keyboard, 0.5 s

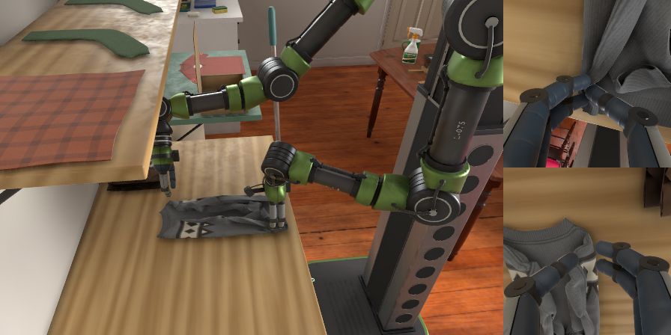R -254 713 816, 0 100 -1, -10 1 99, 18, tips 0 -18 145, 12 17 147, -12 17 147. L 62 759 712, 3 97 -25, -10 25 96, 0, tips 0 7 145, 12 -5 146, -12 -4 146. Base. Camera 784, 0 61 79, 100 1 0

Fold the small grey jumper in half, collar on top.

L> a1 r1 w4 q1 z18 thumb 0 16 6 index 0 -14 4 middle 0 -13 4
